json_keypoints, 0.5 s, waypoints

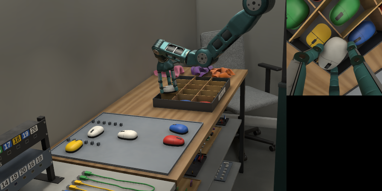R 592 -15 96, -12 -7 -99, -59 81 2, 65, tips 0 -35 160, 36 21 164, -40 23 164. Base. Camera -640 1422 701, 67 -67 -32, -72 -69 -7
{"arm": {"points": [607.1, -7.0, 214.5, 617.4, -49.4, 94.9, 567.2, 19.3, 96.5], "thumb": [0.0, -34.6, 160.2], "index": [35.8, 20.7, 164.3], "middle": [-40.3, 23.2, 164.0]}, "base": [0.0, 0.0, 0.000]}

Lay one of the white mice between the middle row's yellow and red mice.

{"arm": {"points": [582.7, -209.9, 214.8, 590.8, -253.9, 98.1, 566.6, -188.5, 92.7], "thumb": [0.0, -25.1, 158.5], "index": [34.5, 20.5, 164.3], "middle": [-32.2, 18.2, 164.0]}, "base": [0.1, 0.0, 0.000]}
